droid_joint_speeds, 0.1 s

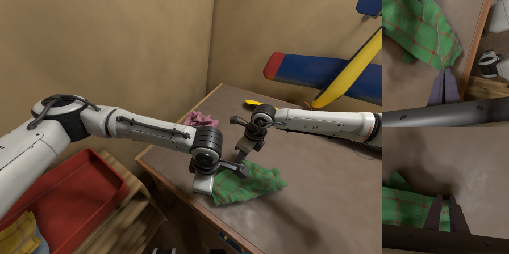R joints 86 46 -105 101 -96 73 14, 456 -224 794, 1 0 -100, 68 -74 0, 17. L joints 84 8 -97 109 78 -81 -1, 326 -52 837, 5 -7 -100, -97 24 -7, 3. Torso joints 336. Base. Head 0 45. Camera 151 0 1307, 71 0 -71, 0 -100 0

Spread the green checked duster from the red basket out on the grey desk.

[-0.01, 0.02, 0.01, 0.01, 0.01, -0.02, -0.02, 0.93, 0.00, 0.00, 0.00, 0.00, 0.00, 0.00, 0.00, 0.97, 0.000, 0.000, 0.000, 0.00, 0.00, 0.00]
